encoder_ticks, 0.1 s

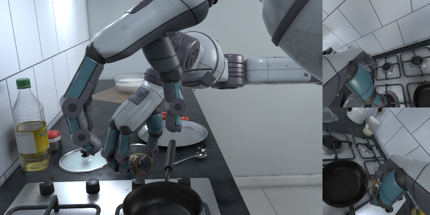R joints 121 5 -71 73 62 -76 24, 859 224 1051, 6 -8 -99, 77 64 0, 38, tips 22 27 153, 33 84 155, 9 85 154. L joints 129 53 -61 84 60 -99 43, 841 439 1220, 0 0 -100, -92 -38 0, 89, tips 21 -3 153, 30 -113 155, 6 -113 154. Torso joints 346. Camera 811 789 1358, -1 -95 -31, -100 2 -2
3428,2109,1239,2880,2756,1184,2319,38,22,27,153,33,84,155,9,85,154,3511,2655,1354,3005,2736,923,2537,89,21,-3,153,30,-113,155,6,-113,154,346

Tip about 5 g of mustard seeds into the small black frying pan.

3451,2093,1191,2902,2691,1160,2331,23,23,40,151,33,77,154,9,79,153,3511,2655,1355,3006,2736,923,2537,90,21,-3,153,30,-113,155,6,-113,154,346
